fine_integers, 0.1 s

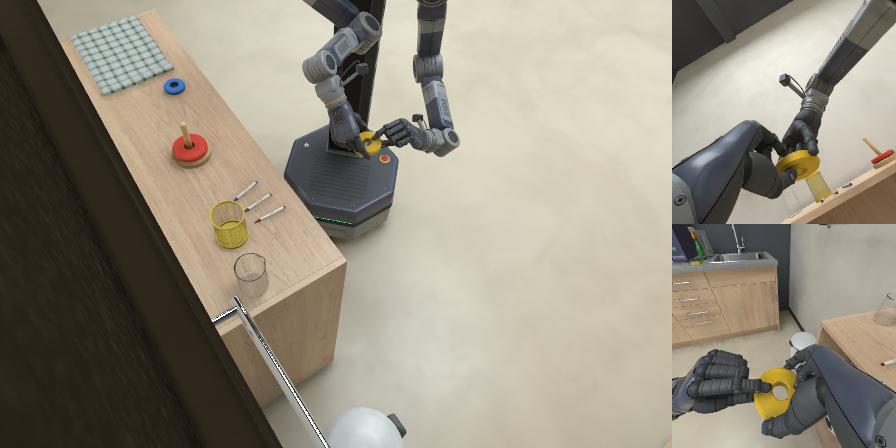R 474 114 938, -17 55 -82, 98 20 -7, 52, tips 15 -2 124, 16 87 126, 6 43 70, -9 40 62, -21 40 56. L 458 141 939, 54 -82 -18, -9 15 -98, 5, tips 18 -33 124, 19 -60 125, 7 -45 63, -10 -43 56, -22 -42 51. Camera 1353 151 1914, -53 -6 -85, -19 98 5
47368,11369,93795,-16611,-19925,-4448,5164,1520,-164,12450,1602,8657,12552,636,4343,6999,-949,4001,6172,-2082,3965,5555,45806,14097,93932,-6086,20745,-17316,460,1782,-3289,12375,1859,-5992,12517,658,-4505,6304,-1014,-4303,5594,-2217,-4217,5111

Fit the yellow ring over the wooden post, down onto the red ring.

47401,11356,93797,-16624,-19919,-4453,3664,1604,2163,12457,1730,6370,12347,636,4345,6554,-949,3997,5875,-2070,3999,5257,45792,14097,93936,-6081,20744,-17325,0,1935,-3790,12225,1858,-5444,12317,656,-4507,6295,-1024,-4320,5575,-2182,-4224,5122
